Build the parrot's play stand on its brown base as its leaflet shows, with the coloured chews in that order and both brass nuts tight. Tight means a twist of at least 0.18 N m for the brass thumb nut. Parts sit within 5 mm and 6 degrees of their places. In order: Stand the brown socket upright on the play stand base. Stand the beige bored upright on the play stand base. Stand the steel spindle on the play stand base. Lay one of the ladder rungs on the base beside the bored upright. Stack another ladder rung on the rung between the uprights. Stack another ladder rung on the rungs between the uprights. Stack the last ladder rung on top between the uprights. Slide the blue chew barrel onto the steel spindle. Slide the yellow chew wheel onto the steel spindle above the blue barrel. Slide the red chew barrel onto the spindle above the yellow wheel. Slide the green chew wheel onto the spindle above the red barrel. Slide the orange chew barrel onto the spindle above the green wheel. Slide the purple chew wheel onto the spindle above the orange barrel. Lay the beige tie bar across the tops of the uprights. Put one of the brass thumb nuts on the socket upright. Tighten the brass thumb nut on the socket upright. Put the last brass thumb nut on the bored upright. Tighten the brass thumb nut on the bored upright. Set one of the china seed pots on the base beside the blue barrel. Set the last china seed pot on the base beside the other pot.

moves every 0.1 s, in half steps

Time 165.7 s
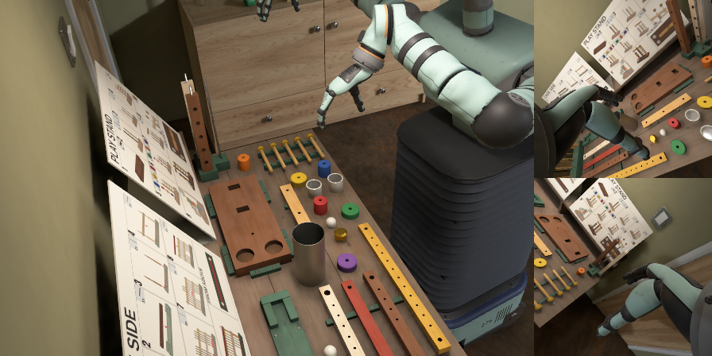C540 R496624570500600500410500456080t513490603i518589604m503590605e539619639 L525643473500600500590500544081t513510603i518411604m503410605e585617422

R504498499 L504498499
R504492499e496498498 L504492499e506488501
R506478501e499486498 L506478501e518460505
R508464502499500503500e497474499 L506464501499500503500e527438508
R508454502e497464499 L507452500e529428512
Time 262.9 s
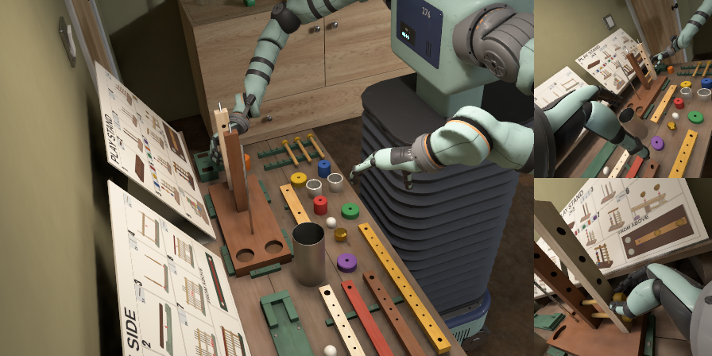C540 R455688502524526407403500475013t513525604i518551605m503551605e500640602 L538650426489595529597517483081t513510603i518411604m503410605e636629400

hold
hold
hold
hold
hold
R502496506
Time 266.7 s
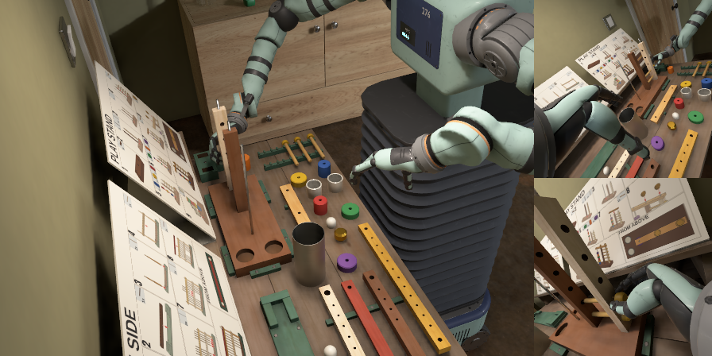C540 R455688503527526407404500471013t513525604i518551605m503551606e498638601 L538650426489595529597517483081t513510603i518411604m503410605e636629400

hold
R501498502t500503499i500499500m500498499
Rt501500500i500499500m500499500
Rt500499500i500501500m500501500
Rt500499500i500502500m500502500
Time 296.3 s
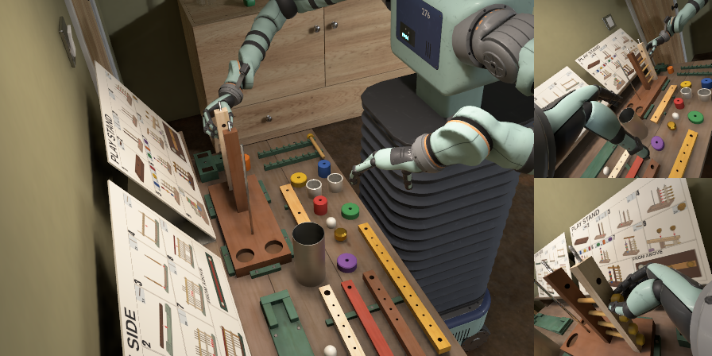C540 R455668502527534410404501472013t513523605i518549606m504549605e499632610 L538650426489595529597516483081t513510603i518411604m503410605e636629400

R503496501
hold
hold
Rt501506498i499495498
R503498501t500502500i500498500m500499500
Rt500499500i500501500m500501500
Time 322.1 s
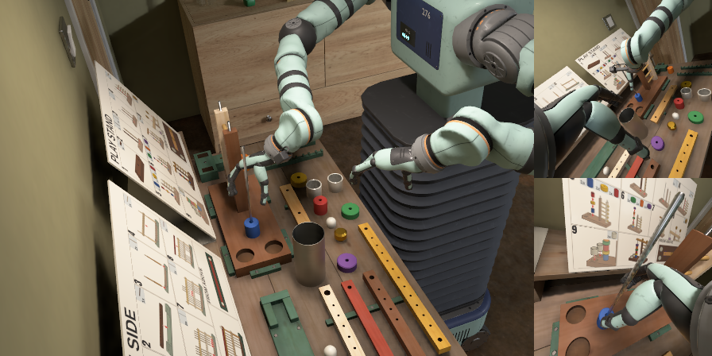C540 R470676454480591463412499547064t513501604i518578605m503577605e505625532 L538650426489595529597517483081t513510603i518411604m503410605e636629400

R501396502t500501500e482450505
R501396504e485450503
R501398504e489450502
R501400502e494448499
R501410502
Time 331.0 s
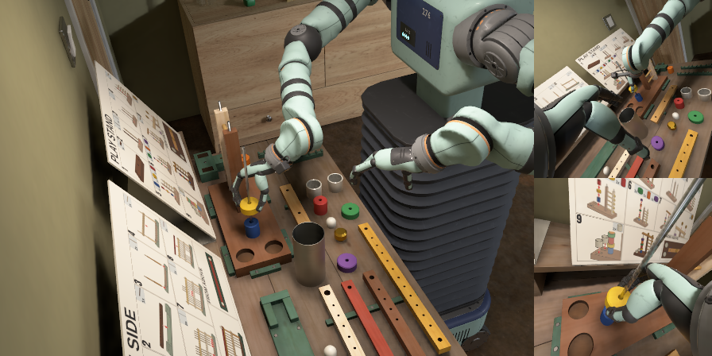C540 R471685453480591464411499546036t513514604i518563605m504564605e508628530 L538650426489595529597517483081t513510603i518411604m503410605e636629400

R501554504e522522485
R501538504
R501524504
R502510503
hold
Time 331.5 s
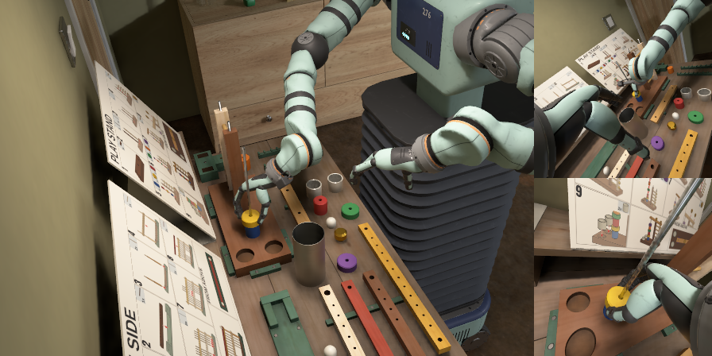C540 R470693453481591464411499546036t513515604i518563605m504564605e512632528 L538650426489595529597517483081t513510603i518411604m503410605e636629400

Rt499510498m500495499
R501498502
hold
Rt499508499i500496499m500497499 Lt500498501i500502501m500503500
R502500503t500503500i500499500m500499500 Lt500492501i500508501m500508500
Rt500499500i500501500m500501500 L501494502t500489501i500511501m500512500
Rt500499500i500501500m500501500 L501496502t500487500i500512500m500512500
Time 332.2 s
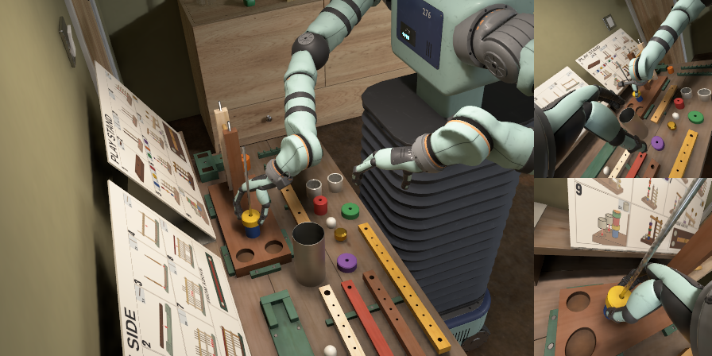C540 R470694453481591464411499546038t513513604i518564605m503565605e512632528 L538650426489595529597517483068t513501605i518421606m503420605e636629400

Rt500498500i500502500m500502500 L500500507t500496500i500501500m500501500
Rt500498500i500503500m500502500 L491512523501506497500t500482500i500511501m500506500
R502492503t500494500i500506500m500505500 L481526539502512496500t500497500i500504500m500504500
R501468502t500492500i500508500m500507500 L472540555503518493500t501485499i500509500m500506500e446516484
R499440503t500494500i500507500m500506500 L467550568503524491500t500505500i500498499m500502500e428528483
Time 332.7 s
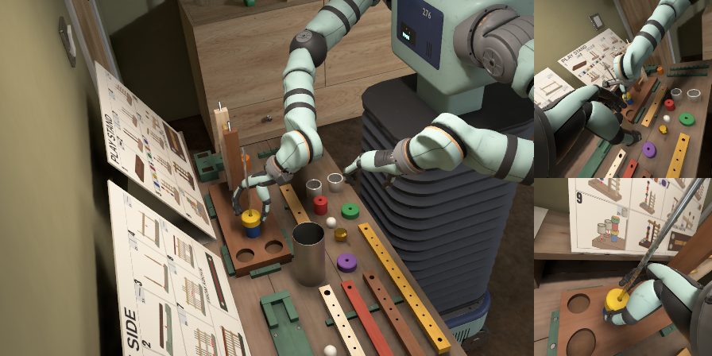C540 R470689453481591464411499546052t513507604i518571605m503571605e511631529 L533658435496595531596513473045t513487605i518431606m504427605e629630398

R499416503e472454509 L461556575505526489500e418538490
R499402503e474444508 L460556577506524491500e413550500
R502398503e477446506 L463556578506524491500i500499500e413558510
R504396502 L463556578503526491500e410562520
R501394502 L462556576503526491500e411562529
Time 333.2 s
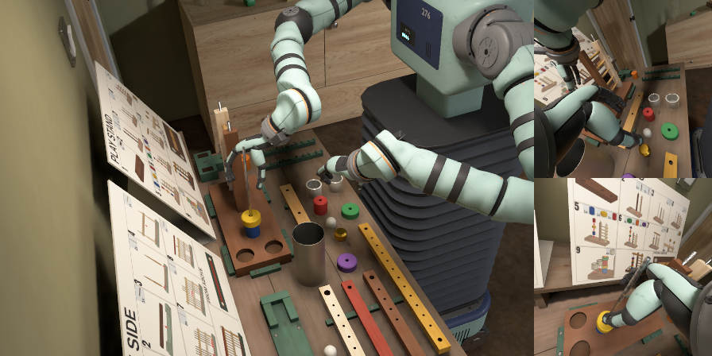C540 R470663453481591464411499546056t513505604i518574605m503574605e504618532 L523674455514593534587505451054t513494605i518427605m504428605e605643398

R499396503 L460556577505524489500e414558536
R502402503 L462554576506524491500
R503408505 L463554573504524492500
R506428513500496500500 L469554562503520493500
R512450521497492499500 L479552548501514494500
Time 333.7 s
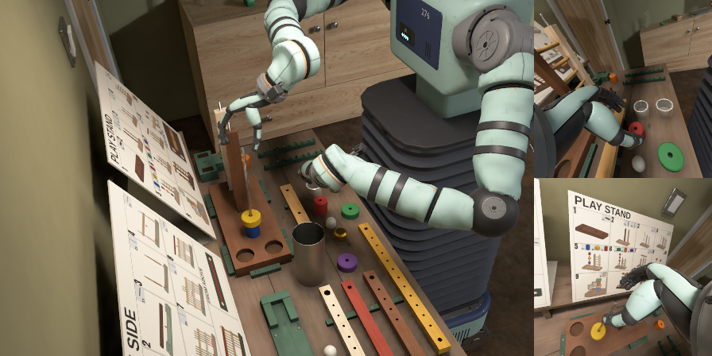C540 R471642454482591464411500545056t513505604i518574605m503574605e501605534 L514688472528590534576501435054t513494605i518427605m504428605e583656409

R522478536497484499500 L488550529501508497500
R530502552497478499500 L496544515500504500500
R537516566494472499500 L500526507
R543522575494466499500 L501506504
R546526580496462498500
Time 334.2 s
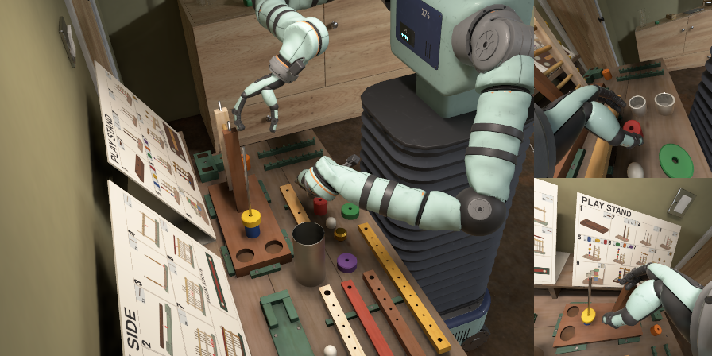C540 R480643470492589456402501520056t513505604i518574605m503574605e491608554 L512698476531589533573500432054t513494605i518427605m504428605e580660414

R548528581496462498500
R546528582495462496500
R543526585495462496500
R536526589493462497500 L501498502
R528528595494462499500
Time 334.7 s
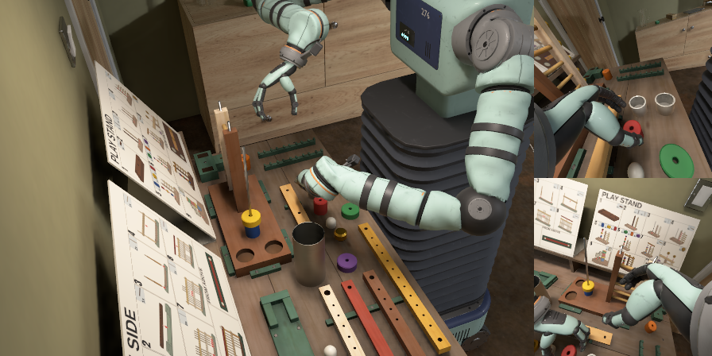C540 R492651493510587451401503484056t513505604i518574605m503574605e489619585 L512698476531589533573500432054t513494605i518427605m504428605e580660414

R519528600496462498500
R510526604496462498500
R505526608493464497500e569478649
R502526607495464496500e577460636
R502526607496464498500e582448614
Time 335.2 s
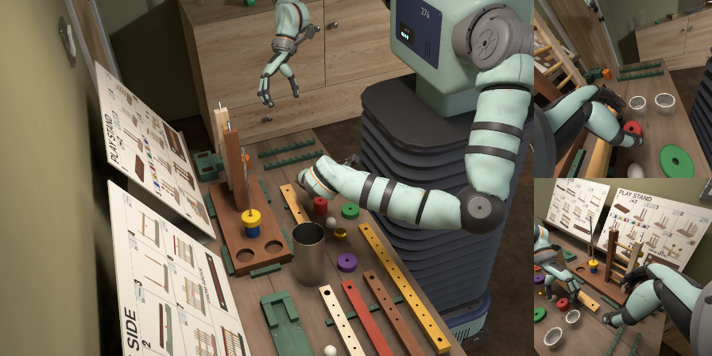C540 R494658521528584454412503452056t513505604i518574605m503574605e504617624 L512698476531589533573500432054t513494605i518427605m504428605e580660414

R501526605494464499500
R501524601493464497500
R498522598494468499500
R495516583494476499500
R496512563496480498500
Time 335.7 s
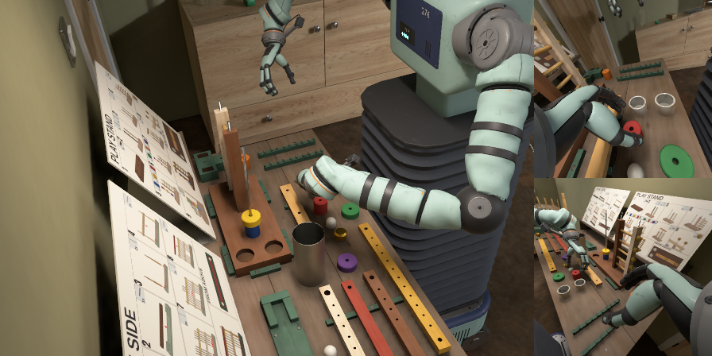C540 R493664547541582460429501429056t513505604i518574605m503574605e521602641 L512698476531589533573500432054t513494605i518427605m504428605e580660414

R497506536497488499500
R499502513500496500500
hold
hold
R503496498500500500500
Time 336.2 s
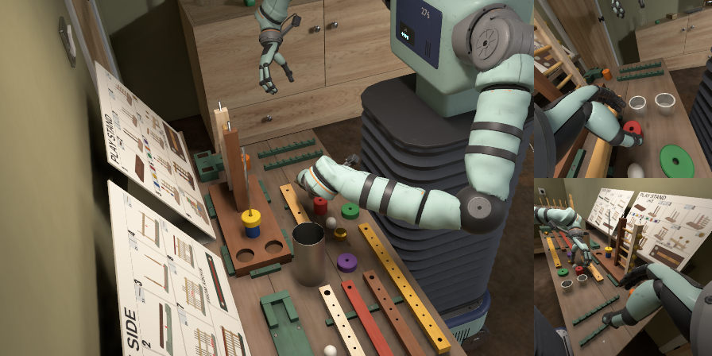C540 R493665550542582461432500427056t513505604i518574605m503574605e524602643 L512698476531589533573500432054t513494605i518427605m504428605e580660414

hold
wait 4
R503498498 L501498497
hold
hold
hold
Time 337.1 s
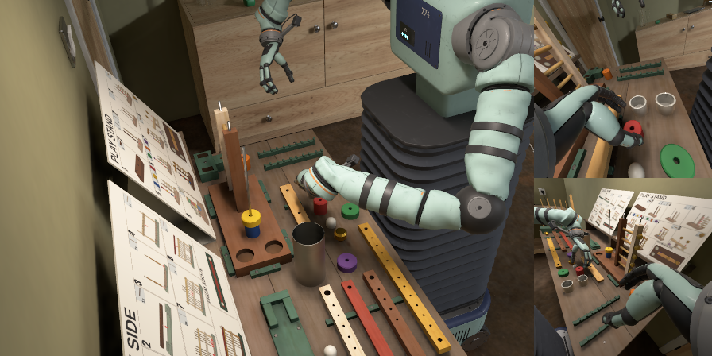C540 R493665549543582461432500427056t513505604i518574605m503574605e524602643 L512698476531589533573500432054t513494605i518427605m504428605e580660414

L504508499t500497500i500505500m500505500
L503520498
L503526498i500505500m500505500
L502526499t500497500i500505500m500505500
L502526499i500505500m500505500e506516516
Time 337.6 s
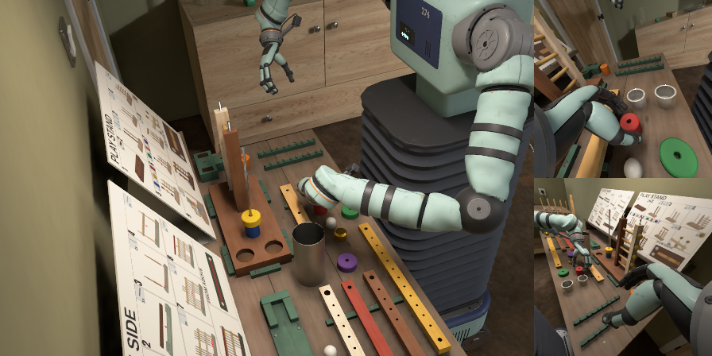C540 R493665549542582461432500427056t513505604i518574605m503574605e524602643 L512704476531589533573500432044t513491605i518434605m504435605e581662416

L503524498t500497500i500505500m500505500
Lt500496500i500505500m500505500
L503502501t500496500i500505500m500505500
Lt500495500i500506500m500505500
Lt500495500i500506500m500505500
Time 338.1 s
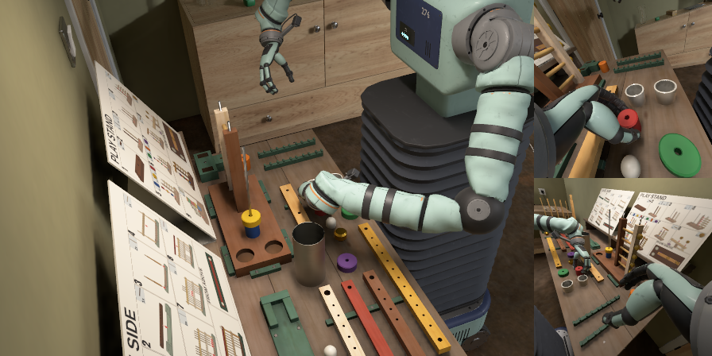C540 R493665549542582461432500427056t513505604i518574605m503574605e524602643 L512707475531589533573500432031t513485605i518442606m504442605e582664418

Lt500495500i500506500m500505500
Lt500499500i500501500m500503500
Lt500494499i500503499m500501499
Lt500489498i500506498m500502499
Lt501486497i500508497m500503498
L502492499
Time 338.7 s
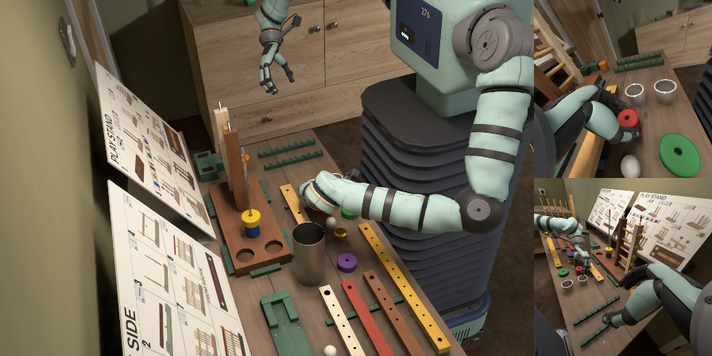C540 R493665549542582461432500427056t513505604i518574605m503574605e524602643 L512707475531589533573500432028t513484605i518444605m504444605e582664418

L502472499i499508498
L499448498
L495430496
L487418492
L476412485
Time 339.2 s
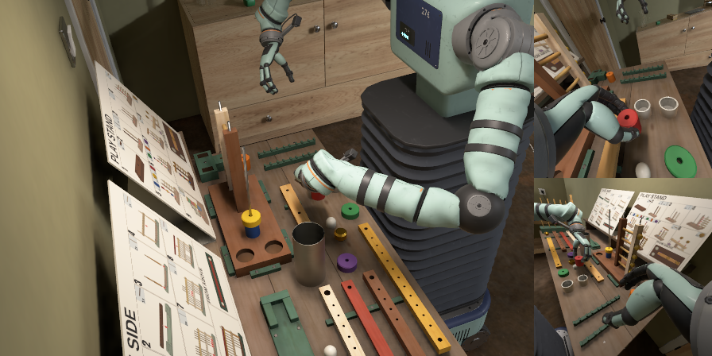C540 R493665549542582461432500427056t513505604i518574605m503574605e524602643 L509691474531589533573500432027t513483605i517443605m503444605e579658412

L464410479
L456410474
L452412472e453454491
L453412474
L455410472
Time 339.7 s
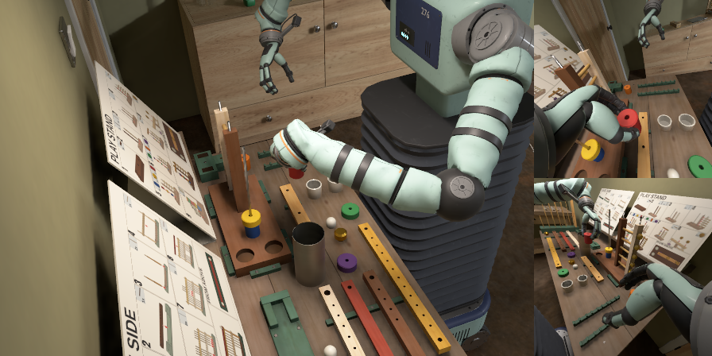C540 R493665549542582461432500427056t513505604i518574605m503574605e524602643 L497667467531589533573500432027t513483605i517443605m503444605e566644408

L454410471
L454410471
L453412474
L453412474
L456416474
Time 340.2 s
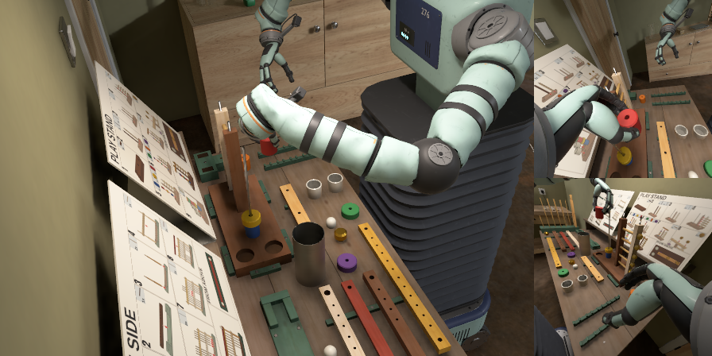C540 R493665549542582461432500427056t513505604i518574605m503574605e524602643 L485645460531589533573500432027t513483605i517443605m503444605e554628408

L459424475
L462440475
L463460477
L472486483
L482508488
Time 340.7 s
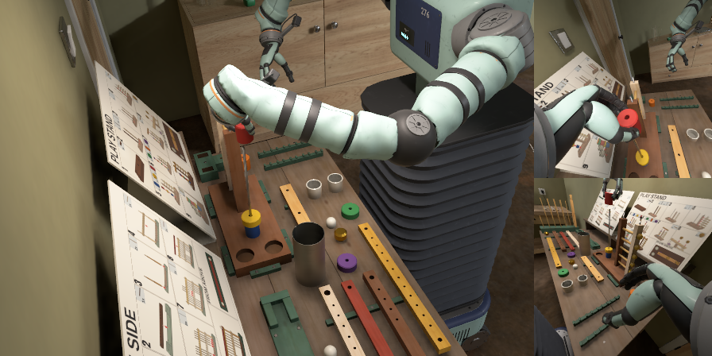C540 R493665549542582461432500427056t513505604i518574605m503574605e524602643 L473633453531589533573500432027t513483605i517443605m503444605e545616413

L493510493
hold
hold
hold
L502498499
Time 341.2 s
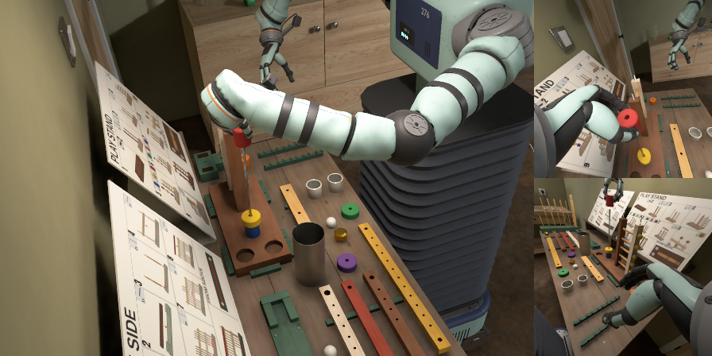C540 R493665549542582461432500427056t513505604i518574605m503574605e524602643 L472634453531589533573500432027t513483605i517443605m503444605e544617414

hold
Lt500489498
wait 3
L504496499
hold
hold
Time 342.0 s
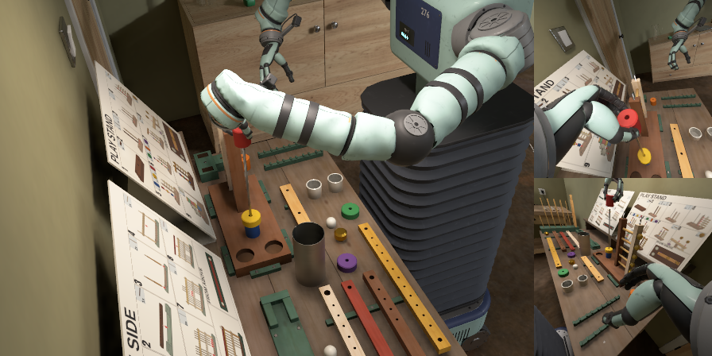C540 R493665549542582461432500427056t513505604i518574605m503574605e524602643 L472634452531589533573500432027t513483605i517443605m503444605e544617414

L506502501501500504500
L507508503501500509500
L506512501
L504518499501500502500
L502530499
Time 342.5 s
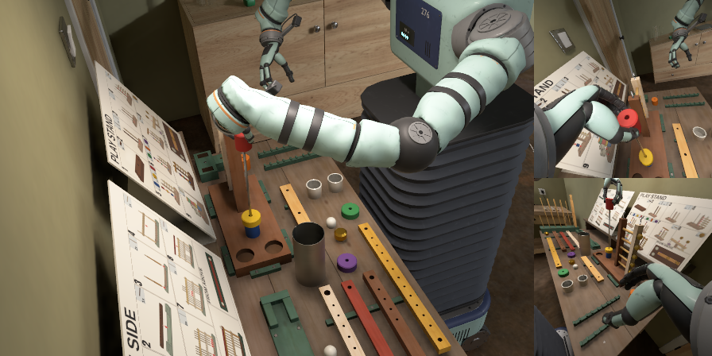C540 R493665549542582461432500427056t513505604i518574605m503574605e524602643 L473637453527590534573503432027t513483605i517443605m503444605e546620413

L500546500
L498566501
L498582501499500498500
L498590501
L500592500499500498500
